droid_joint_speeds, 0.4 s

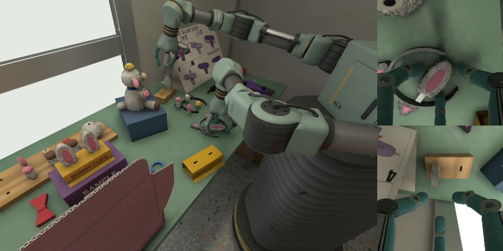R joints 98 35 -83 49 -138 111 123, 683 -397 156, 23 -11 -97, 81 57 13, 44, tips 0 -30 146, 26 15 147, -26 15 147. L joints 89 -6 -93 82 -125 106 -154, 445 -128 18, 0 1 -100, -88 47 1, 59, tips 0 38 147, 32 -19 147, -33 -19 147. Torso joints 257. Base. Camera 574 430 516, -1 -75 -66, -100 0 2

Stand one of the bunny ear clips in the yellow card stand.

[0.00, 0.00, 0.00, 0.00, 0.00, 0.00, 0.00, 0.69, 0.000, 0.000, 0.000, 0.000, 0.000, 0.000, 0.000, 0.000, 0.000, 0.00, 0.00, 0.00, 0.00, 0.00, 0.00, 0.00, 0.64, 0.000, -0.012, 0.000, -0.009, 0.006, 0.000, 0.010, 0.005, 0.000, 0.000, 0.000, 0.000, 0.000]
